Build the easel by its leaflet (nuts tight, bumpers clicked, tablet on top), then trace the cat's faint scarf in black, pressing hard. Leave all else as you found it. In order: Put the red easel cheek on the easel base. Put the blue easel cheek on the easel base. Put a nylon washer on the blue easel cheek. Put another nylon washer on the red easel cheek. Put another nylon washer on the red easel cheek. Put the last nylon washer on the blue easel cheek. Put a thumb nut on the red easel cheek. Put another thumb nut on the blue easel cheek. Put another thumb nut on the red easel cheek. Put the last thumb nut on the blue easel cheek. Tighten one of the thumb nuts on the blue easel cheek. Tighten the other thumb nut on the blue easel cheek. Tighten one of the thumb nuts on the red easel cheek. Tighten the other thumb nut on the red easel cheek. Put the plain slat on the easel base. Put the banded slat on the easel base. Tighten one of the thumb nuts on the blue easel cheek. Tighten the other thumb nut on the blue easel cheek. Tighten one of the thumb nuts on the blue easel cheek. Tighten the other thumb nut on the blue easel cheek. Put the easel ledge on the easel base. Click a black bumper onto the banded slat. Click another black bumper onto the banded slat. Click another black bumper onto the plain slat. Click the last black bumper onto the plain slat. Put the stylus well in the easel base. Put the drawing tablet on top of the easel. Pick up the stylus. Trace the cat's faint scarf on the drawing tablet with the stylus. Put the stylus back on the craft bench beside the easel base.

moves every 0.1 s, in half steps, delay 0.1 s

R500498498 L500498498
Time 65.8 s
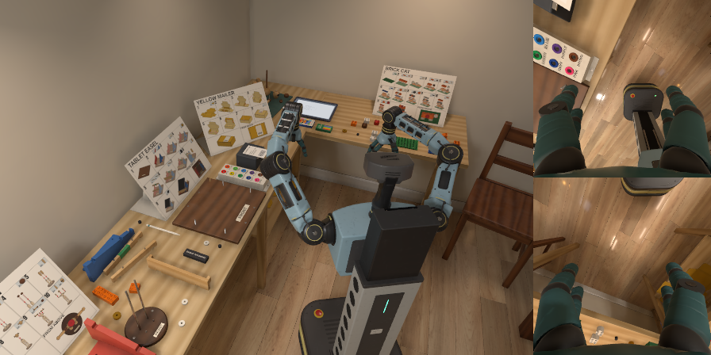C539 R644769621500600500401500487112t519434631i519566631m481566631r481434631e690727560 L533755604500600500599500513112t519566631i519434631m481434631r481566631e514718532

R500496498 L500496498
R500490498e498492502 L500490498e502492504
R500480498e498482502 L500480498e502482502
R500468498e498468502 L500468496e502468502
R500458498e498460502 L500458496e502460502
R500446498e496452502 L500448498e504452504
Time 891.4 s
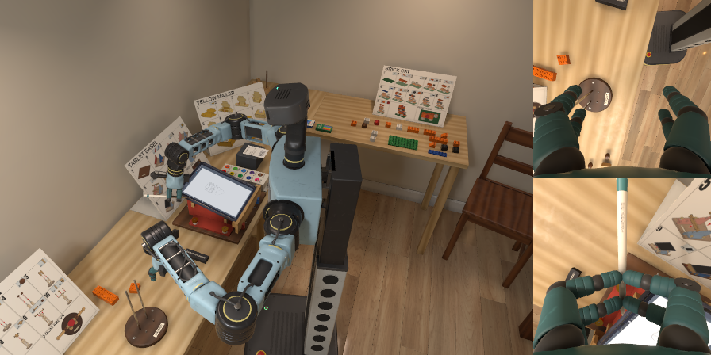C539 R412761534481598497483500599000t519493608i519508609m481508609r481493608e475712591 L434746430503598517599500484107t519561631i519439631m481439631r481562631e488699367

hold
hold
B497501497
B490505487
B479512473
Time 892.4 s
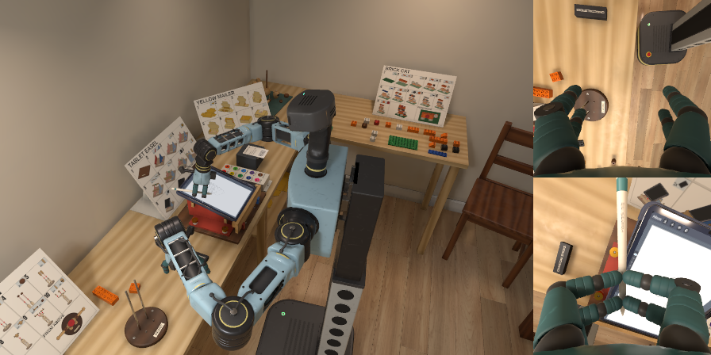C539 R446761542481598501504500600000t519493608i519508609m481508609r481493608e519712585 L446746436506598516593500464107t519561631i519439631m481439631r481562631e485699363

B442535425
B444534428
B448531434
B454527442
B463521452
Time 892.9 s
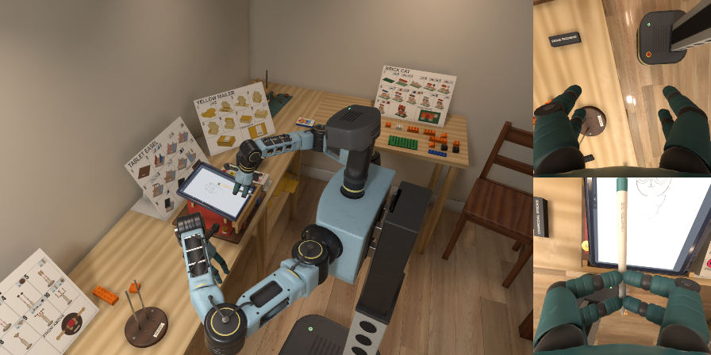C539 R487761541482598505528500596000t519493608i519508609m481508609r481493608e567712566 L461746439510598514582500442107t519561631i519439631m481439631r481562631e481699360

B473515465
Ri500482481m500481481 B484509480
hold
hold
hold
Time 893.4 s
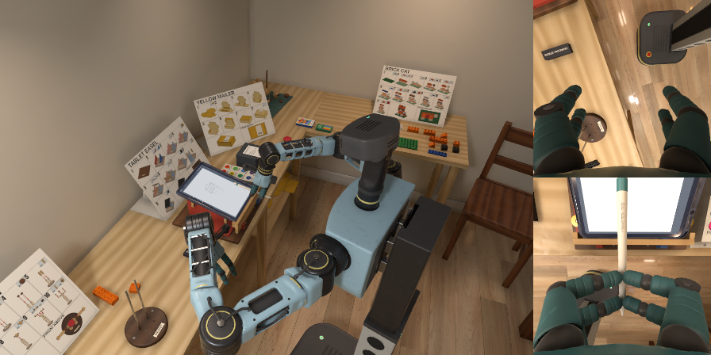C539 R497761540483598506534500594000t519493608i519508609m481508609r481493608e580712559 L465746439511598514577500437107t519561631i519439631m481439631r481562631e480699359

hold
hold
R504496496
hold
hold
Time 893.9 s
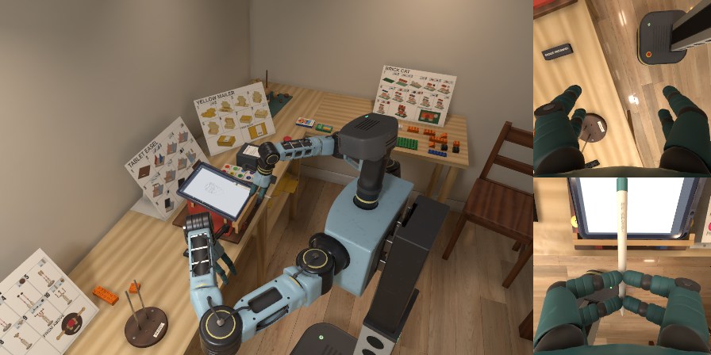C539 R497761540483598506534500594000t519493608i519508609m481508609r481493608e580712559 L465746439511598514578500437107t519561631i519439631m481439631r481562631e480699358

R487512515
R471524527
R452542544
R441554552
R447568549
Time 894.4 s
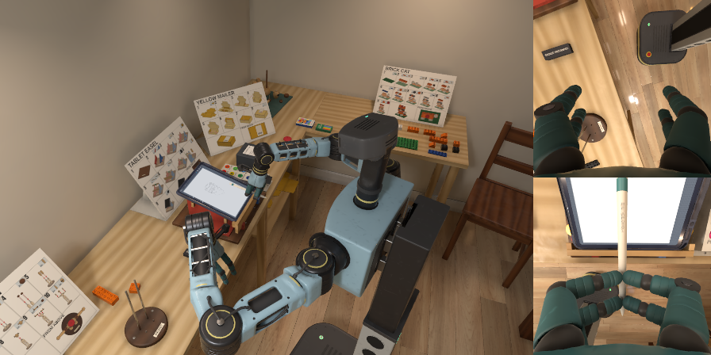C539 R491766545483598506534500594000t519493608i519508609m481508609r481493608e577713558 L465746439511598514578500437107t519561631i519439631m481439631r481562631e480699358

R462570537502502502500
R482552520
hold
R500508502
hold
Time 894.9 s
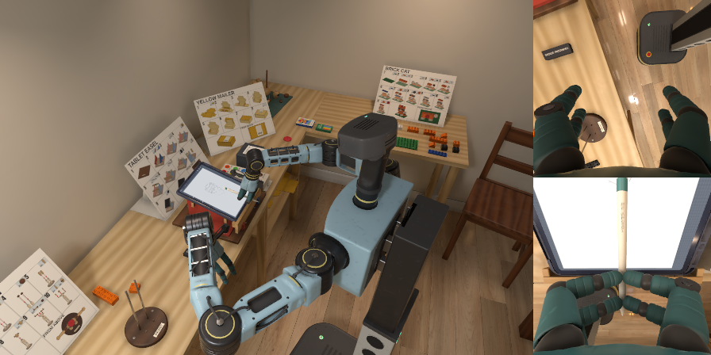C539 R485777551483598506535500594000t519493608i519508609m481508609r481493608e571718553 L465746439511598514578500437107t519561631i519439631m481439631r481562631e480699358

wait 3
R504498500
hold
hold
R502510500
R502522500
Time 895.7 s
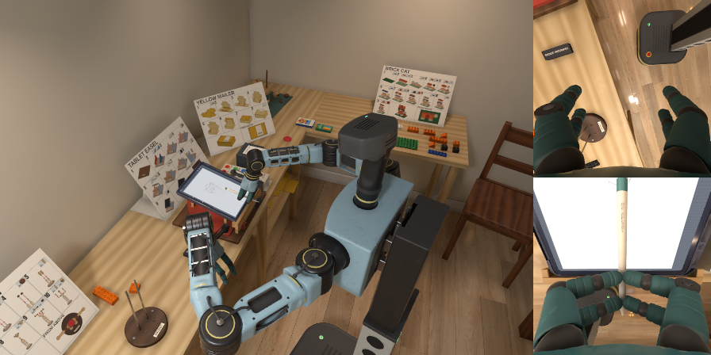C539 R485777551483598507535500594000t519493608i519508609m481508609r481493608e571718553 L465746439511598514578500437107t519561631i519439631m481439631r481562631e480699358

R504532500
R504532500
R504522498t500511491i500481480m500481480r500517485
hold
hold
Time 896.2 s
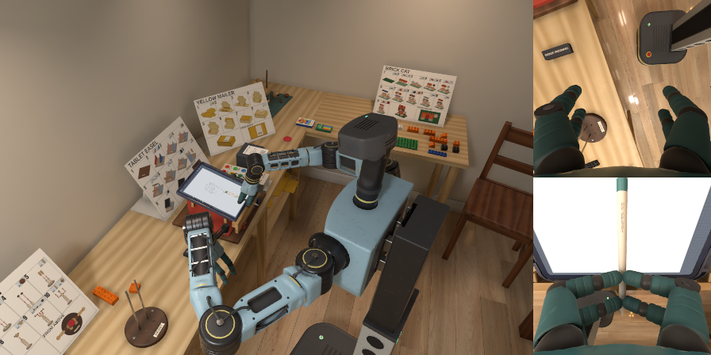C539 R485783551483598507535500594000t519493608i519508609m481508609r481493608e571720552 L465746439511598514578500437107t519561631i519439631m481439631r481562631e480699358

R504500500
hold
hold
R502502500
R500506500t500512490r500518483
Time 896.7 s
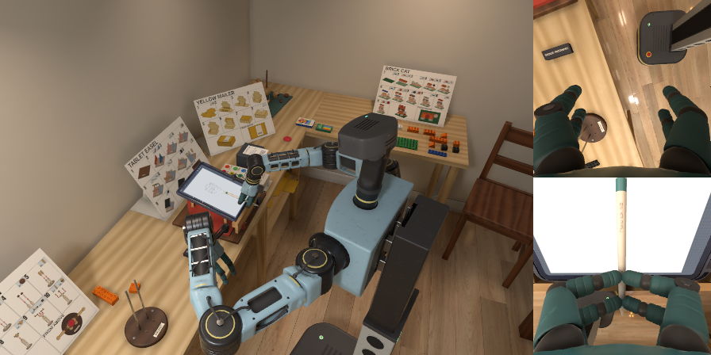C539 R485783551483598507535500594000t519492609i519507608m481507609r481492609e571720552 L465746439511598514578500437107t519561631i519439631m481439631r481562631e480699358

hold
Ri500483482m500483481r499518482
R502502500
hold
hold
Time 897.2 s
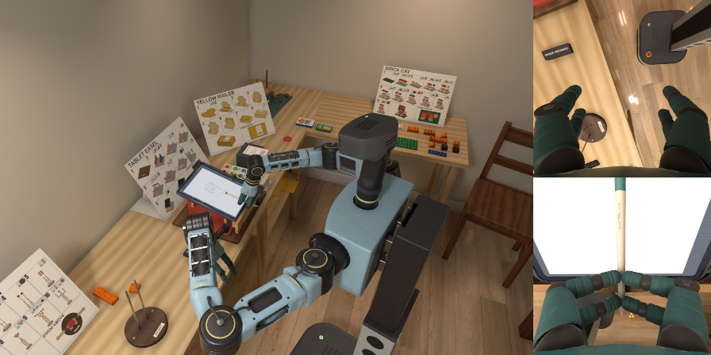C539 R485783551482598507535500594000t519492609i519507607m481507608r481492610e571721552 L465746439511598514578500437107t519561631i519439631m481439631r481562631e480699358

R502500500t500507494i500491492m500490492r500511491
Rt500500499i500500501m500500501r500500501
R502498500t500498500i500502500m500502500r500498500
Rt500495500i500504500m500504500r500495500
Rt500489501i500511500m500511500r500489500
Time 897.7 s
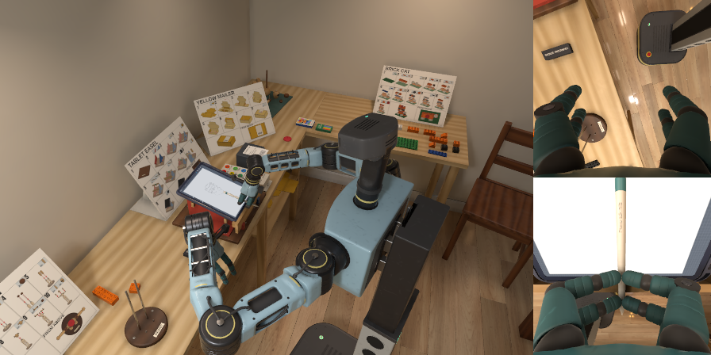C539 R485783551483598507535500594001t519491609i519508608m481508608r481491610e571721552 L465746439511598514578500437107t519561631i519439631m481439631r481562631e480699359

Rt500491500i500509501m500509500
R504494498t500495500r500494500
R506488499m500503500r500498499e500490504
R506478499
R508470499
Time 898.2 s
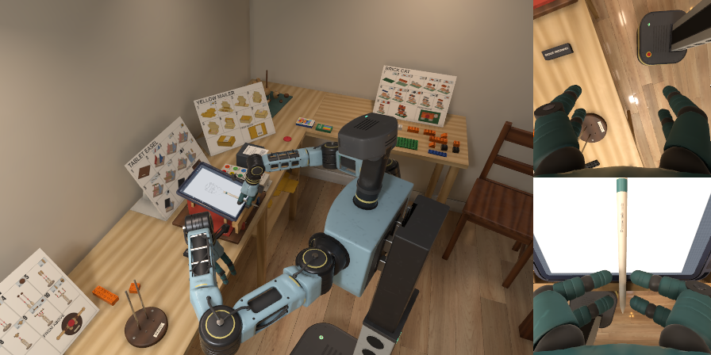C539 R485782551483598507535500594020t519482609i519517609m481518608r481482609e571719553 L465746439511598514578500437107t519561631i519439631m481439631r481562631e480699358

R508462499
R510462497
R506472497
hold
hold
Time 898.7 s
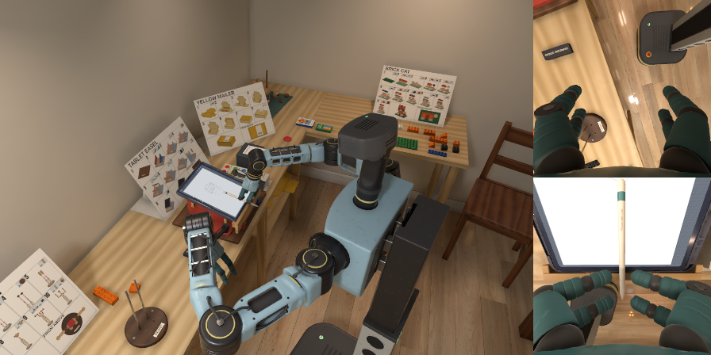C539 R486776550482598507535500594020t519482609i519517609m481518609r481482609e572717554 L465746439511598514578500437107t519561631i519439631m481439631r481562631e480699358

R502498500
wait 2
Rt500499502i500503503m500502503r500498502
Rt500489513i500512514m500512514r500489513
Rt500473521i500530522m500529522r500471522
Rt500462518i500541519m500540519r500460519
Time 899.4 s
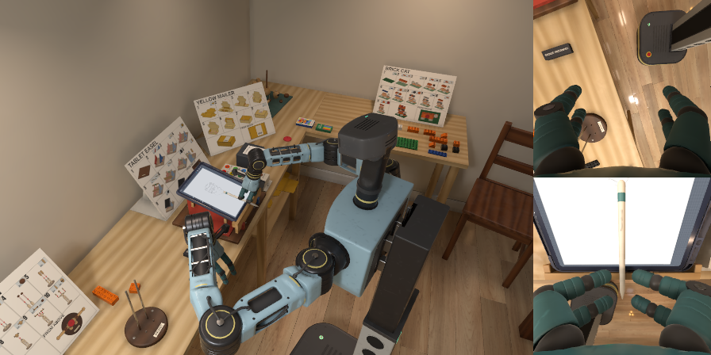C539 R486776550483598507535500594026t519479614i519521613m481521613r481479613e572717554 L465746439511598514578500437107t519561631i519439631m481439631r481562631e480699358

Rt500465508i500536510m500535510r500464510
Rr500479502
Rt500491499i500511499m500511499r500489499
Ri500504499
hold
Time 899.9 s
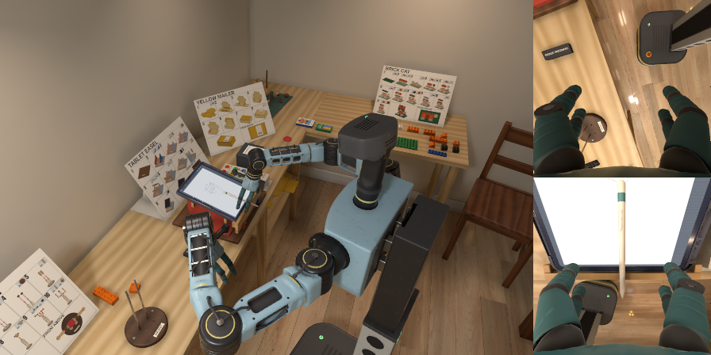C539 R486776550483598507535500594112t519435631i519564632m481564631r481436631e572717554 L465746439511598514578500437107t519561631i519439631m481439631r481562631e480699358

Rt500513500i500489500m500488500r500512500
Rm500488500
Rt500511500i500489500m500489500r500512500
Rt500511499i500490499m500490499r500511499
Rt500512500i500490500m500489500r500511500
